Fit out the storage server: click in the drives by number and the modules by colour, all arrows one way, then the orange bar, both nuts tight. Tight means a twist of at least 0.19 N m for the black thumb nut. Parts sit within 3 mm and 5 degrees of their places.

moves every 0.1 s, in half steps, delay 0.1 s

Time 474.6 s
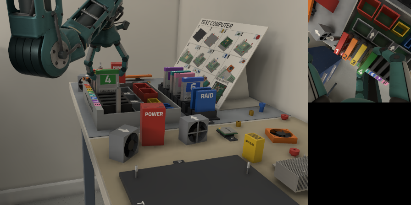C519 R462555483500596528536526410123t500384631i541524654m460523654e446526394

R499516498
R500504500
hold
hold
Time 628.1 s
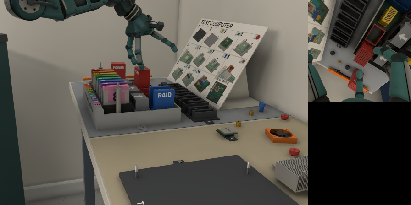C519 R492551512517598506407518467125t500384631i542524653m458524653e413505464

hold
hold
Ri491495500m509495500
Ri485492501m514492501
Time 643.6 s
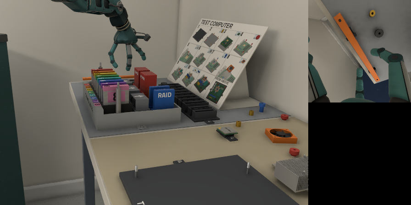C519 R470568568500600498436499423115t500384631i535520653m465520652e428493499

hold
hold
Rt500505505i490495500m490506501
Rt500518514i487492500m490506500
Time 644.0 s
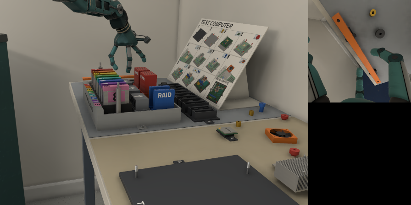C519 R470569568500600499436499424115t500384631i535520653m465520652e428493499

Rt500531520
hold
Rt500525510
Rt500520505
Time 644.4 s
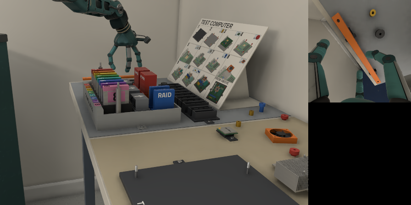C519 R470569568500600499435499424092t500414652i522513653m455526652e428493499

Rt500519502
Rt500516499
Rt500516498
Rt500511498
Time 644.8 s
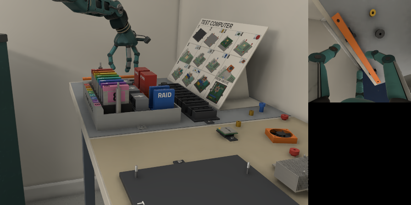C519 R470569568500600499435499424075t500439654i522513653m455526652e428493499

hold
hold
R499520497
R500540496
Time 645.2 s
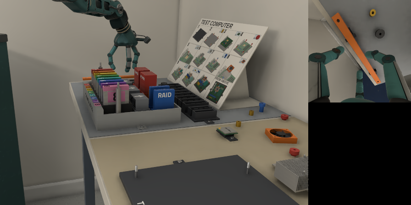C519 R470570568500600499435499424070t500448653i522513653m455526652e428493499

R502542496
R500532500
R500518500
hold
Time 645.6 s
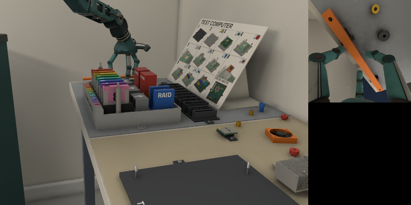C519 R470578567500600499435499424070t500448653i522513653m455526652e430491502

hold
hold
hold
Rt500516500i494497501m510494500
hold
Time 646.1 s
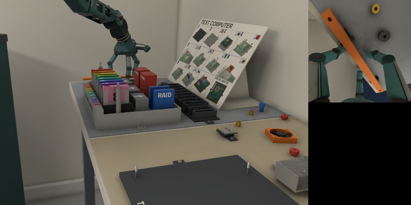C519 R470578567500600499435499424069t500448653i522513653m455526652e430491502

Ri494497501m510494500
Ri494497501m507496500
Ri493496500
Ri492495498
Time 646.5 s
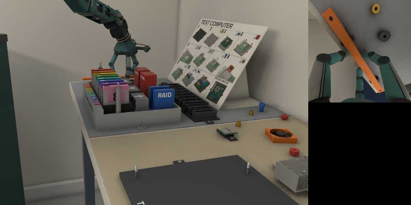C519 R470578567500600499435499424045t500463653i515509655m467519652e430491502

Ri490494497
Ri490494496m502499500
Rt500500499m503498500
Rm505497500
Rt500501499m506497499
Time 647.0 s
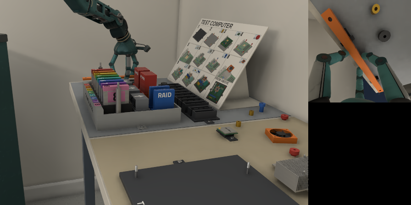C519 R470578567500600499435499424043t500463653i512507655m467519653e430491502

Rt500502499m506497498
R500496500
R500474500
R500450500
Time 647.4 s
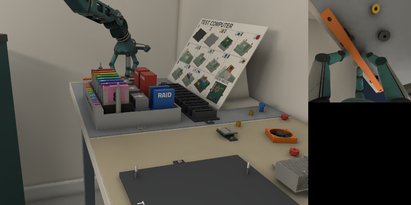C519 R470578567500600499435499424042t500463652i512507655m468518652e430491502

R498434499
R499424497500502500500
R500422489500506500500
R499424476500510500500
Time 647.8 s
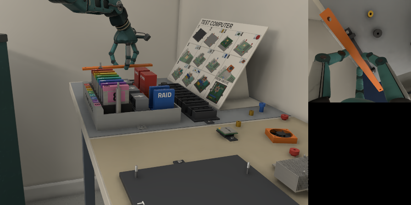C519 R470564567500600499435500424042t500463652i512507655m468518652e427494497

R499432454500520500500
R499446430500532500500
R499466409499542502500
R498486395499546502500
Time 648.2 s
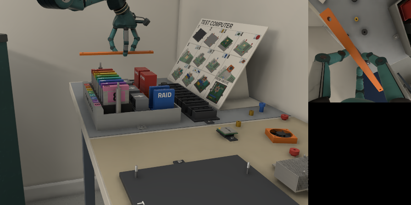C519 R470550557500600500424500435042t500463652i512507655m468518652e424499489

R499496392498550499500
R498500389498552499500
R498502389500550500500
R498502389499550502500
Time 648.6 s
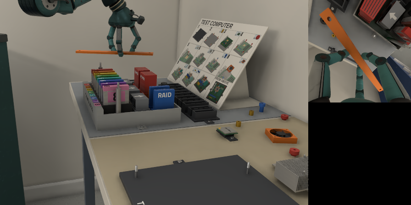C519 R469548534500600500406500466042t500463652i512507655m468518652e417504474

R498500389497550501500
R500500390498550499500
R499502392498550499500
R498502389497550501500
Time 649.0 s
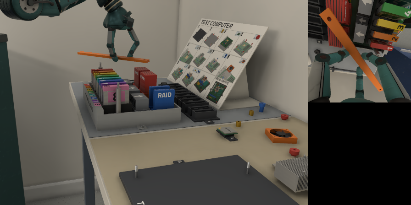C519 R469548510500600501400500503042t500463652i512507655m468518652e409505462

R498500389497550501500
R498500389497550501500
R499502393498548499500
R498502400498544499500
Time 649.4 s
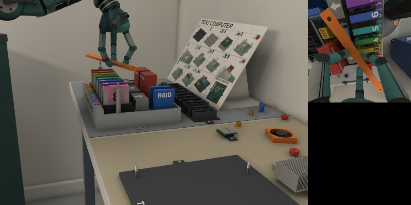C519 R468548486499600501408499540042t500463652i512507655m468518652e400505455

R498500421498536499500
R501500446498526499500
R501500472497512501500
hold
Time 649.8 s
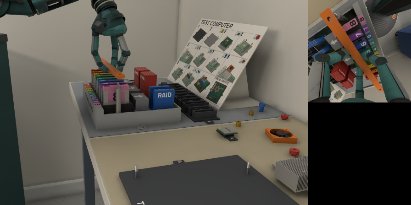C519 R468548468500600501423499563042t500463652i512507655m468518652e395504455

R502500501
hold
hold
hold
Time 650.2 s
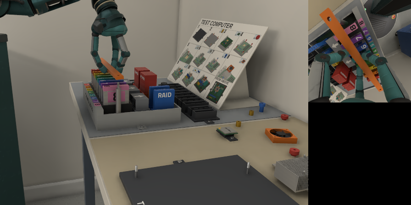C519 R468548467499600500423499564042t500463652i512507655m468518652e395504456

hold
R500506500502502501500
R502510501504502502500
R502508501504500502500
R500502500
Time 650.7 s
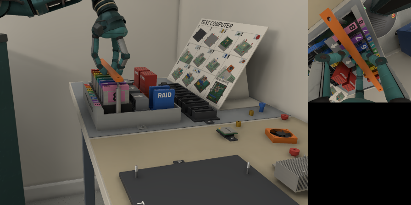C519 R468549467498600501424498565042t500463652i512507655m468518652e395504456

hold
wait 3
R498502499
R498506499
R500508500
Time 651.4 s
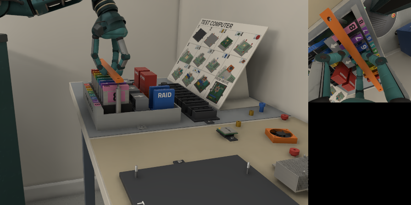C519 R468550467498600502424497565042t500463652i512507655m468518652e395504456

R500508500
R500508500
R500506500
hold
